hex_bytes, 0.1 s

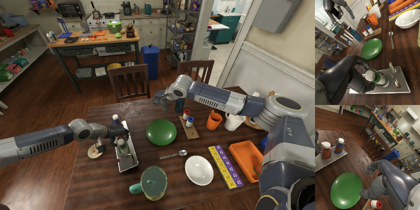R 16 489 459, 0 100 0, -58 0 81, 57, tips 15 11 124, 24 83 126, 6 83 125, -10 40 66, -22 39 60. L -197 600 320, -1 100 -1, -75 -1 -67, 44, tips 15 -17 124, 24 -76 126, 6 -77 126, -10 -40 66, -21 -39 59. Base. Camera 778, 0 71 70, 100 0 0

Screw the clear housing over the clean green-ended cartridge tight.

8008008008008008006968008008008008008008008008008008008008008008008068008037FB80568F8AF800800800800800800800800800800800800800800800800800800
